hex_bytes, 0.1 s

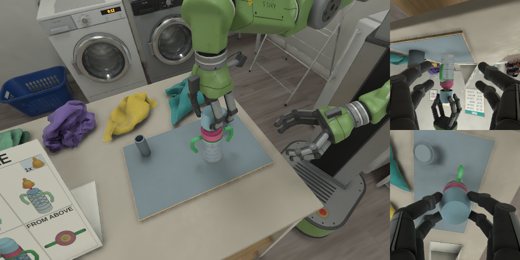R 14 375 353, 0 100 0, 58 0 -81, 39, tips 18 -27 146, 18 27 146, -18 27 146, -18 -27 146. L 216 467 335, -87 48 -6, 7 0 -100, 76, tips 19 46 147, 18 -46 147, -18 -46 147, -18 46 147. Base. Camera 563, -6 77 64, 100 7 0

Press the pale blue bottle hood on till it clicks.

7FD809842800800800D01800800800800800800800800800800800800800800800800800800656800800800800800800800800800800800800800800800
